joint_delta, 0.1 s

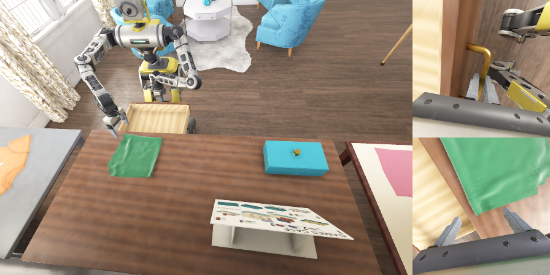R joints 91 7 -103 51 94 -77 -32, 590 -60 873, 10 -2 -99, 97 -23 10, 93. L joints 50 24 -109 128 31 -92 21, 203 52 709, 17 0 -99, -99 1 -17, 12. Torso joints 367. Base. Camera 1187 513 1674, -57 -9 -82, -7 100 -6

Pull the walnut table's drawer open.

L500500500500500500500520
